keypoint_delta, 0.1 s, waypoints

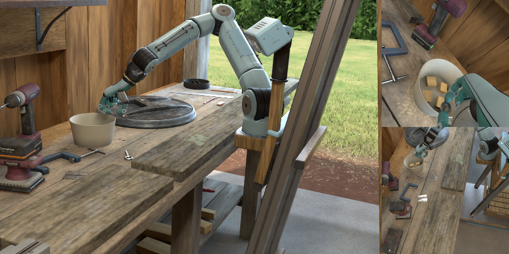R -264 483 1692, 1 100 0, -100 1 3, 10, tips 17 29 107, 18 63 108, 6 45 63, -10 42 56, -22 41 51. Camera 595, 1 29 96, 100 -5 0

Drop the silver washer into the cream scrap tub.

R453509495490501502510501498t500506497i501494497m500499501r500499501l500500500
